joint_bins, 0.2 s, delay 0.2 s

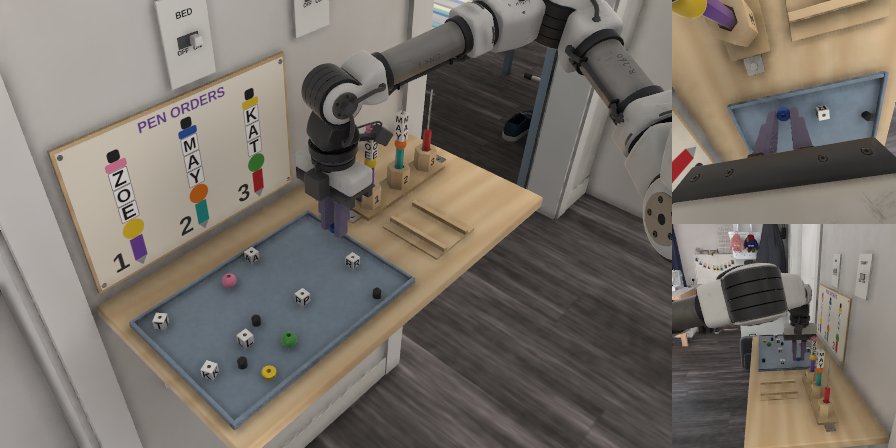R joints 37 107 -95 111 -75 79 -17, 678 147 42, 0 0 -100, -100 1 0, 18. Torso joints 558. Camera 170 684 670, 52 -56 -65, -73 -68 -1

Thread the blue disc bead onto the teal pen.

146 121 155 132 130 153 65 0 127
